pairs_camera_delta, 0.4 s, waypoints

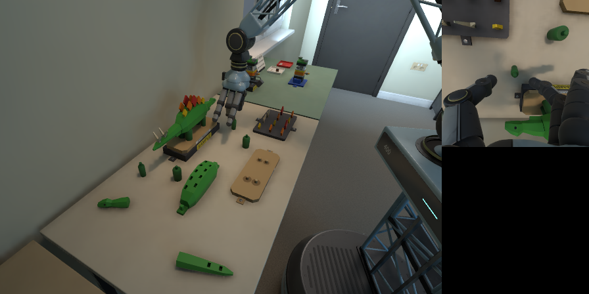R 58 -152 981, -4 81 58, -46 50 -73, 66, tips 0 -51 176, 30 119 162, 0 39 178, -30 119 162. Base. Camera 569, 2 -79 -61

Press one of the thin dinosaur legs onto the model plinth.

position x=-2 y=+2 z=+0 rotation rx=+0.1 ry=+0.0 rz=+0.0 grip=-42 thumb thumb_x=+0 thumb_y=+24 thumb_z=-4 index index_x=+0 index_y=+2 index_z=-2 middle middle_x=+0 middle_y=-32 middle_z=-9 ring ring_x=+0 ring_y=+2 ring_z=-2 | base forward=+0 left=+0 turn_left=+0.0
